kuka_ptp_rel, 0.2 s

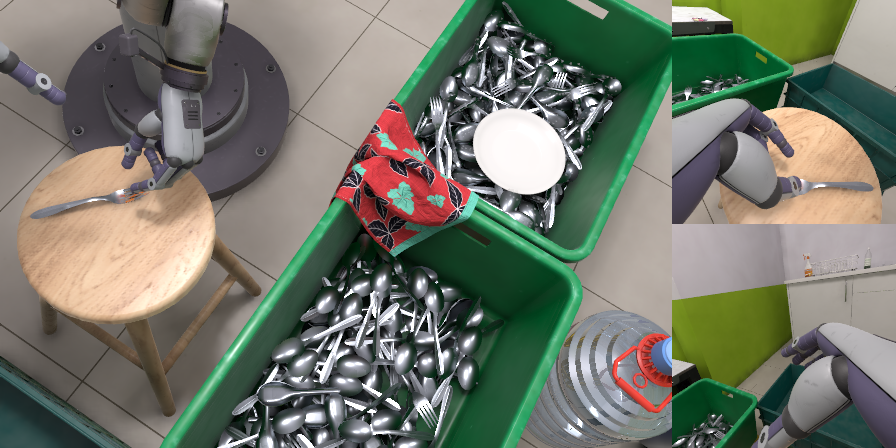R joints 1 55 143 8 -87 31, 505 -208 765, 59 45 -67, 74 -63 24, 106, tips 16 -12 136, 28 115 137, 5 116 138, -18 116 134. L joints -27 95 103 11 -57 42, 445 -113 517, 5 -67 -74, -96 -23 15, 7, tips 16 -30 137, 24 -72 138, 6 -36 99, -11 -31 88. Camera 923 -71 1363, -35 24 -91, 30 94 13

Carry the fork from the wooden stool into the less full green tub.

L: PTP_REL {A1 -3.89, A2 3.18, A3 -6.90, A4 3.60, A5 3.87, A6 0.25}
L: GRIP(7.4)
